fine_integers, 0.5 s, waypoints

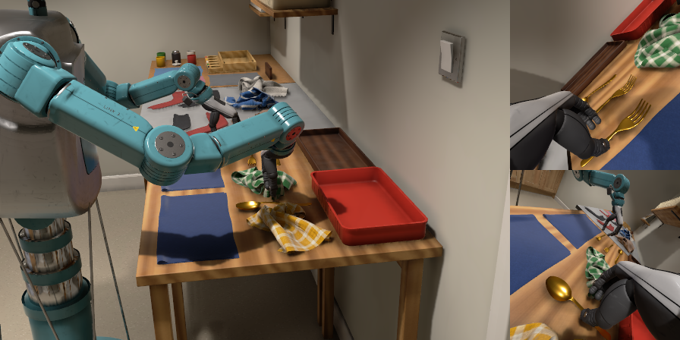R 561 -112 54, 0 0 -100, 6 100 0, 30, tips 15 25 125, 21 69 125, 4 69 125. L 508 300 51, -1 0 -100, -99 12 1, 29, tips 15 -25 125, 21 -69 125, 4 -69 125. Base. Camera 296 -1361 603, 17 92 -37, 98 -19 -3
56137,-11235,5394,-956,-31396,-47,2958,1483,2458,12459,2107,6928,12535,420,6903,12533,50843,30006,5143,20790,-23489,-78,2949,1495,-2463,12461,2106,-6930,12535,430,-6892,12532,0,0,0

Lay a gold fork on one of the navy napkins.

56141,-11410,1659,-700,-31409,39,2987,1471,2464,12462,2103,6935,12533,420,6920,12540,50643,29926,1117,20864,-23557,49,2979,1482,-2467,12464,2103,-6936,12533,429,-6909,12538,-4,5,-1
